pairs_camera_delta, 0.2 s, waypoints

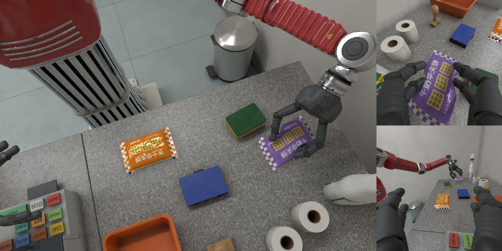R -336 110 502, 88 -44 18, 48 84 -27, 126, tips 18 -74 147, 18 74 147, -18 74 147, -18 -74 147. L 239 40 609, -42 79 45, -76 -58 29, 49, tips 18 33 147, 18 -32 147, -18 -33 146, -18 33 146. Camera 684, -8 -37 -93

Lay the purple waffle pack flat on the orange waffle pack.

L: position x=-20 y=-3 z=-7 rotation rx=+0.1 ry=+0.2 rz=+0.5 grip=+1 thumb thumb_x=+0 thumb_y=+0 thumb_z=+0 index index_x=+0 index_y=-1 index_z=+0 middle middle_x=+0 middle_y=+1 middle_z=+0 ring ring_x=+0 ring_y=-1 ring_z=+0
